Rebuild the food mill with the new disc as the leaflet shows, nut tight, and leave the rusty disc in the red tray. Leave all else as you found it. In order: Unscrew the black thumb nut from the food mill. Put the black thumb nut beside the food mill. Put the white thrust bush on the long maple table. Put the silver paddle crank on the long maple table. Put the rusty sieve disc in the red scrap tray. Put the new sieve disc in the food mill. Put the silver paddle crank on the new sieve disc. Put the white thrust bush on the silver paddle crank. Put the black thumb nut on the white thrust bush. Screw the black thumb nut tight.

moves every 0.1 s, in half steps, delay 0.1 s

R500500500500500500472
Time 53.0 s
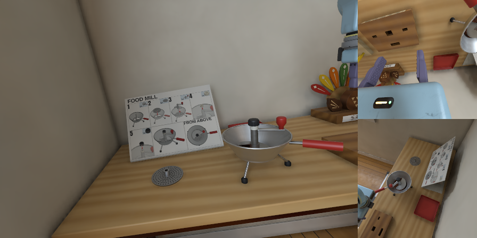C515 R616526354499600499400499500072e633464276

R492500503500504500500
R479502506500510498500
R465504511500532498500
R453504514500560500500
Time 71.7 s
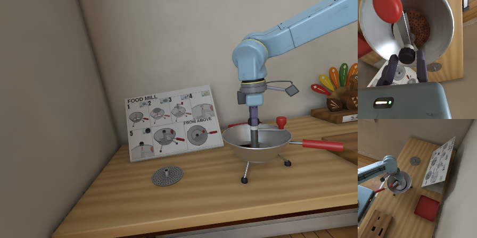C515 R552544363500600500461500408042e621478321

R487500513500606500500
R491500515500606502500
R495502518500610502500
R499500518500610500500
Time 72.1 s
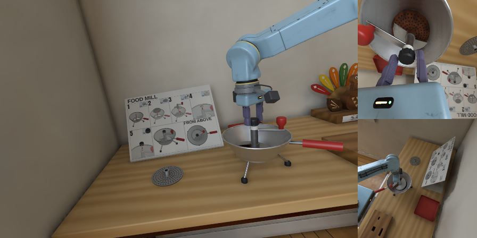C515 R550545366500600500406500465042e615478320

R500500520500608500500e486504501
R507500519500608502500
R511500517500608502500
R513500513500610502500
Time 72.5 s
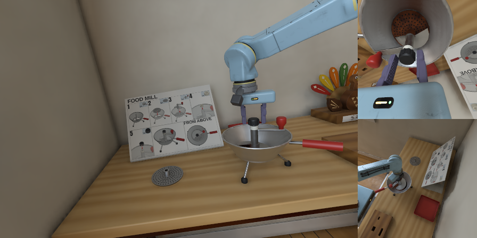C515 R550545370500600500411500546042e612479319

R515500511500610500500
R517500507500608500500
R518500503500606502500
R520500500500606502500
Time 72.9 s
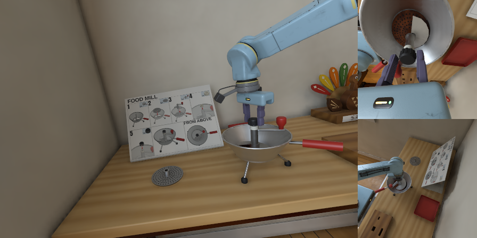C515 R553545372500600500475500597042e610478316

R518500497500604500500
R515500493500600500500e501492484
R511498491502582500500e505492484
R509500491502562500500
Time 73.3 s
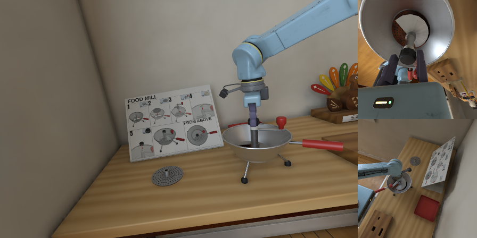C515 R557545372500600500552500586042e609476312

R500500494500534502500
R496500496500512502478
hold
hold
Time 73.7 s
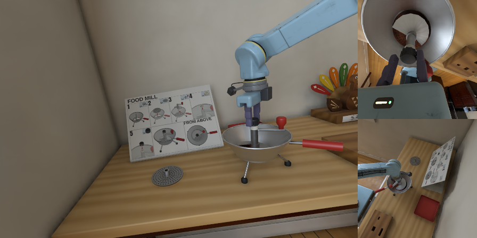C515 R557545370500600500575500566042e609475310

hold
hold
hold
R500500500500496500500
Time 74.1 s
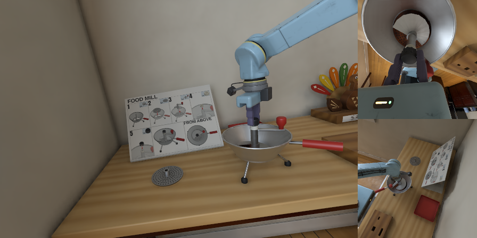C515 R557545370500600500575500567031e609475310

R498500502500476498500
R494502504500450498500
R490502503500422498500
R488502505500404498500
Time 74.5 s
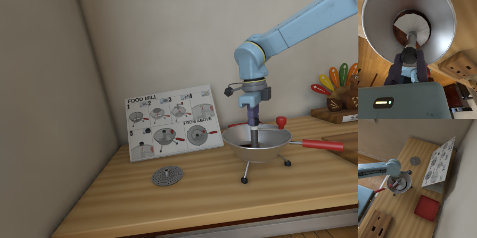C515 R557545370500600500561500579030e609476311

R486502503500396498500
R484502499500394498500
R484502497500392498500
R485502493500392496500
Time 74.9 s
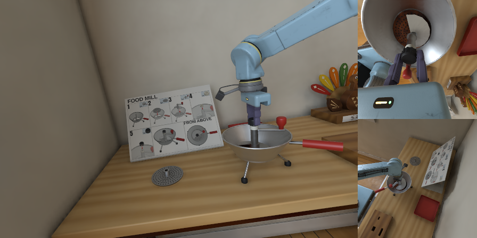C515 R554545371499600500489500599030e610477315

R487502491500392496500
R487502487500390498500e513506517
R489502485500390498500
R493502485500390498500
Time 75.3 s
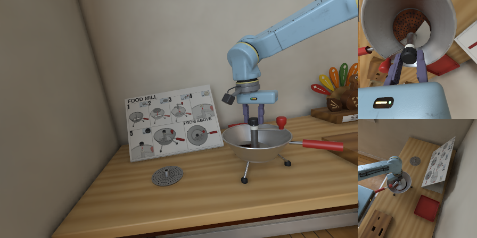C515 R551544370500600500419500559030e612478318

R495502484500392498500
R499502484500392498500
R501502484500392498500
R505502484502394498500
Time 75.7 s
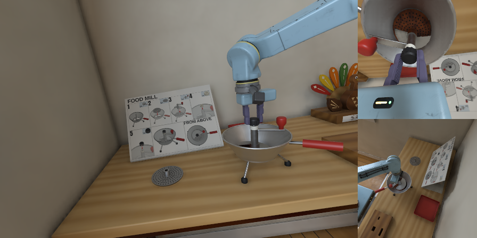C515 R551544367499600500402499480030e615478320

R507502487502394498500e523500510
R509502489502394498500
R511502493502394498500
R513502493502396498500
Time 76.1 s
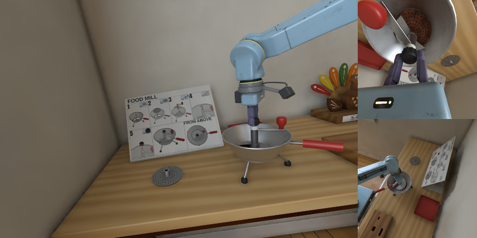C515 R552544364500600499446499416030e620478322

R514502497502394498500
R514502501502394498500e525508516
R514502503502396500500e527510520
R511502507502398500500e525510520
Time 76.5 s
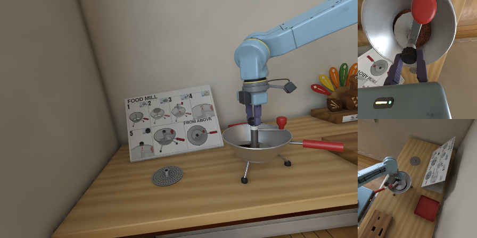C515 R555544363500600499522499402030e625479324

R511502509502402500500e521512520
R509502511502400500500e520514522
R507502513502400500500e518514524
R505502512502400500500e525530542
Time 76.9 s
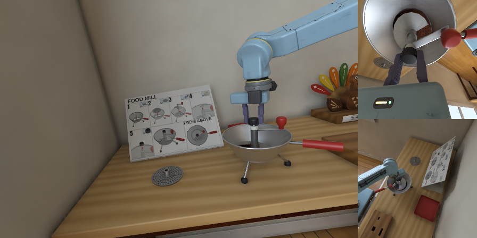C515 R558544365501600499584499445030e629482329

R501504514500400500500e535554569
R499504514500400500500e533574585
R497504514500408502500e522570572
R495502510500422502500e509544543
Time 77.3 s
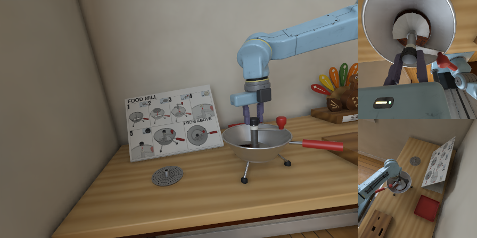C515 R558544368501600500598499518030e635492342

R496502506500446500500e501518518
R498502502500474502500
hold
hold
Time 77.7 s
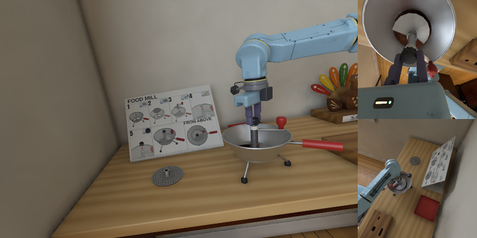C515 R558544369500600500582500557030e636498348

R500502500500500500512
hold
hold
hold
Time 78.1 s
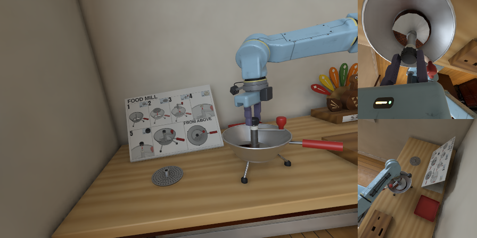C515 R558544370501600500582499557042e636498348

R498502500500502502500
R502500498500516502500
R506498498500534500500
R508498495500554500500
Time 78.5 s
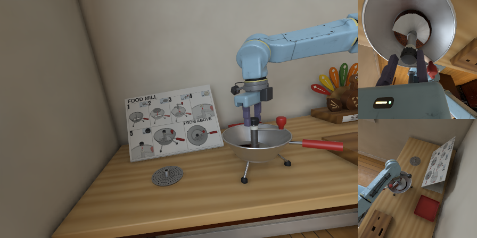C515 R558544369500600500585500553043e636498348

R507500491500574500500e509492493
R505500486500586500500e507492492
R501500486500584502500e505490490
R499498488500570502500e501490490
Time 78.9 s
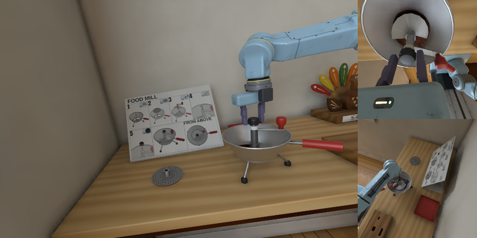C515 R559544367500600500600500504043e638496346

R497500492498552500500e496494494
R494500496500530500500
R494500500500512500478
R496500502
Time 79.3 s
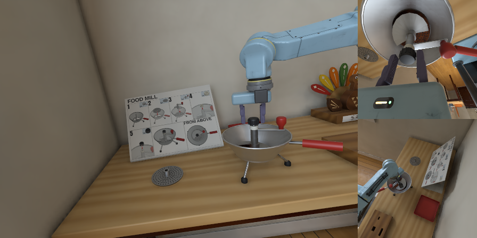C515 R559544366500600500593500464043e637494344

hold
hold
hold
hold
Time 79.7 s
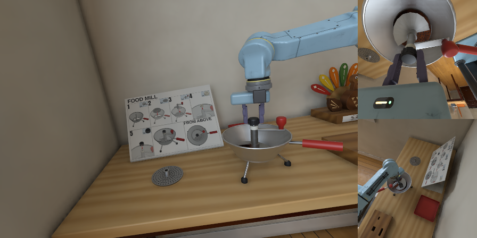C515 R558544366500600500593500463032e637494344

R500500500500498500500
R502500502500480500500
R502502506500458500500
R501502510500434500500e503520518
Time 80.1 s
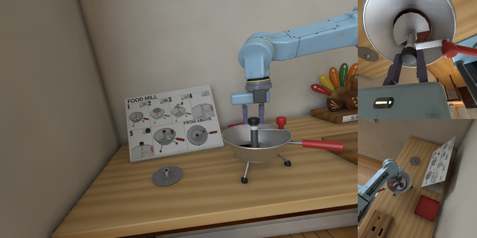C515 R558544366500600500595500469032e637495344

R499502512500416500500e502524522
R499502512500414500500e499516514
R497502510502428500500e495508508
R497500508500450500500e496506504
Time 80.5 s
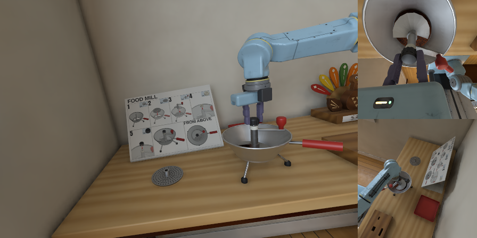C515 R558544368500600500597500525032e637498347

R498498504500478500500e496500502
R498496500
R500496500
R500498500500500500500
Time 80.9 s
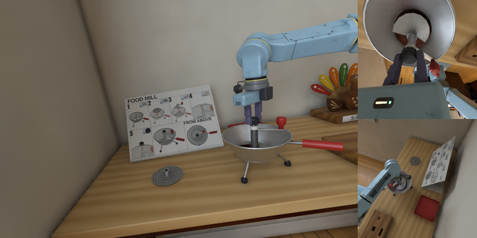C515 R558544369500600500589500546032e636498348

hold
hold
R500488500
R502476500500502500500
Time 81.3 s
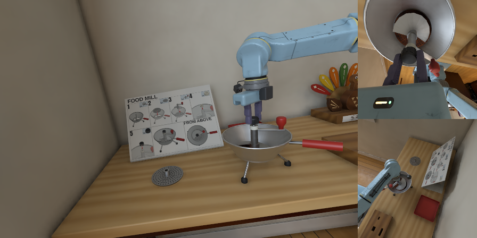C515 R558543369500600500589500546032e636498348

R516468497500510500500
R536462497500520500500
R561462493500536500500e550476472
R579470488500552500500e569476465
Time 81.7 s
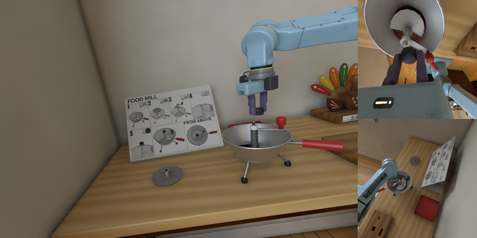C515 R563536368500600500593500536033e639494344

R591486487500560500500e579480460
R593502487500562500500e584484458
R591524489498564500500e581494464
R585542489498564500500e578504472
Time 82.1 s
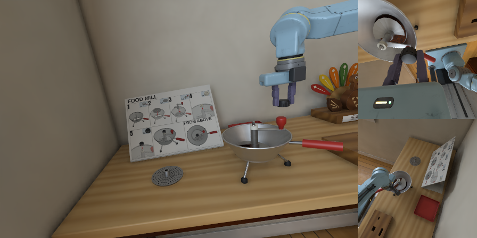C515 R583534366500600501600500491032e656490336

R569562491500564500500
R555578492500562500500
R541590495500564500500
R526592496500562502500e529528516
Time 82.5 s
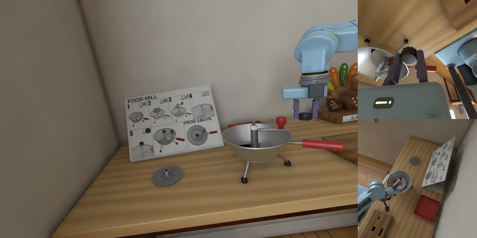C515 R598549364500600500583500445032e671492331

R514596497500552502500e518534527
R508596501500540500500e507536533
R500584500500522500500e501534532
R498574500e499532532
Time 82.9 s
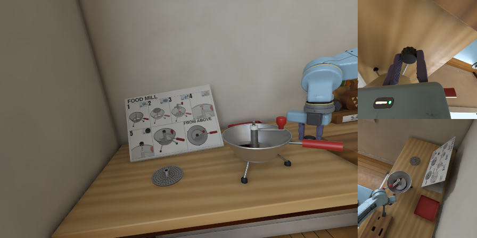C515 R601570364500600500559500419032e675499336

R500554500e500524524
R500538500e499518516
R500524500e499512510
R500516498e499508508
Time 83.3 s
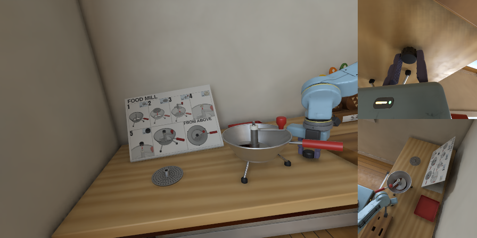C515 R600581364500600500558500419032e675504342

R500508500
hold
hold
R500504500500500500512
hold
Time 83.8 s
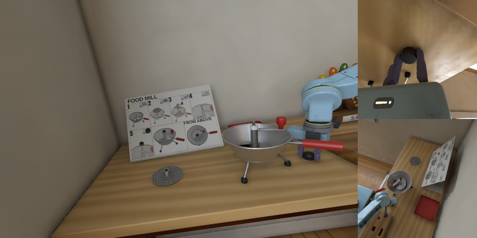C515 R600582364500600500558500419032e675505343

hold
hold
R502494498
R504488496
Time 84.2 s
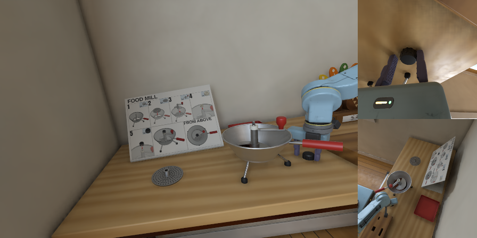C515 R600583364500600500558500419044e675505343

R504474494500500500492
R500460498500502500500
R498440500500514500500
R494422502500530500500e493464467
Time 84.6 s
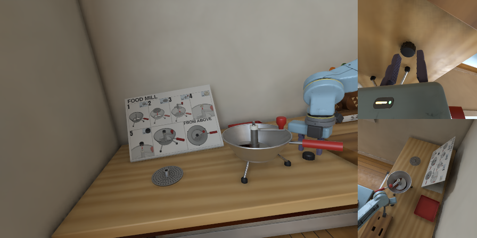C515 R601576363500600500556500417036e676502340

R486410501500542500500e485460465
R478406500498550500500e471454464
R466408499498554500500e458452467
R454412502500556500500e446456474
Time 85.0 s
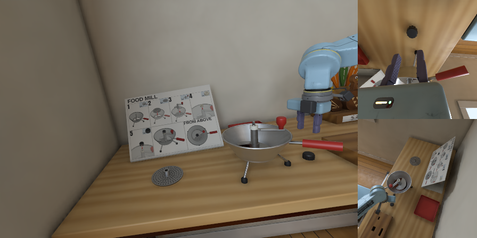C515 R597556363500600500526500403036e672493332

R440420503500556500500
R428432502500554500500
R417446504500554500500
R409460503498554500500e415488513
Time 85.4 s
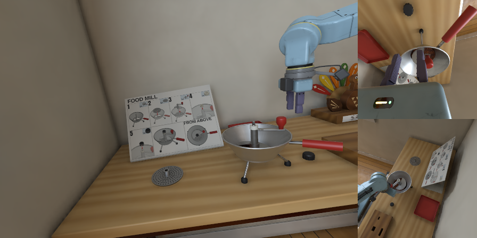C515 R583539363500600500483500401036e658484327

R403478504498554500500e416500523
R399492504500554500500e412508525
R409506503500548500500e422516524
R424520502500542502500e434520525
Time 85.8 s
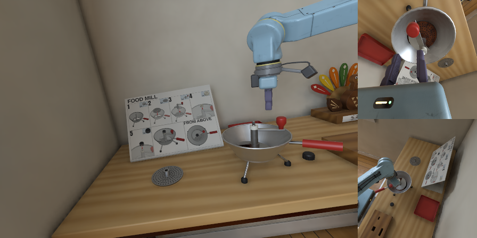C515 R562535364501600500445500416036e639483331

R446526502500530502500e454518520
R470524502502514500500e477512514
R488516501502506500500
R496510500
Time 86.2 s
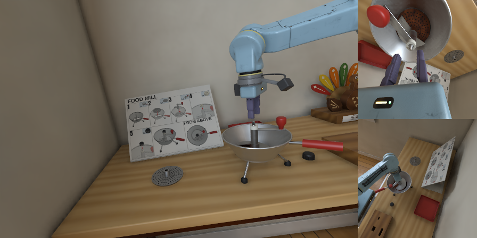C515 R552539364500600500431500428036e628487335

hold
R500500500
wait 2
R502512502
R502524502
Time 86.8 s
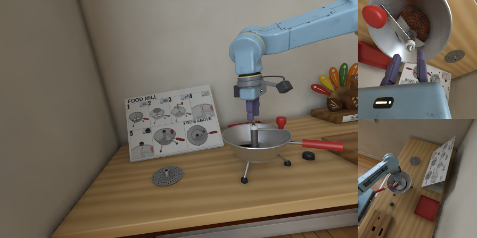C515 R551540364500600500430500428036e628487336

R502532502
R500532500
R504526502
R506516504
